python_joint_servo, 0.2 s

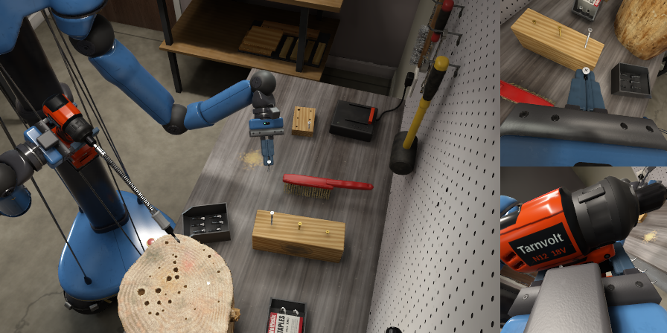R joints -22 25 127 92 -92 6, 326 126 454, -42 91 -1, 76 35 -54, 65. L joints 62 23 105 54 -108 126, 452 554 203, 73 -27 -63, -33 -94 2, 4. Torso joints 738. Base. Camera 1134 203 1214, -55 24 -80, 42 91 -2
right.servo_j([-0.389, 0.443, 2.225, 1.610, -1.600, 0.100])
right.gripper.move(0.065)
left.servo_j([1.087, 0.398, 1.824, 0.936, -1.878, 2.197])
left.gripper.move(0.004)
torso.move(0.738)
base.move(0.000, 0.000, 0.000)

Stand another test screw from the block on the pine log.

right.servo_j([-0.389, 0.449, 2.230, 1.607, -1.605, 0.106])
right.gripper.move(0.063)
left.servo_j([0.990, 0.401, 1.856, 0.955, -1.887, 2.235])
left.gripper.move(0.000)
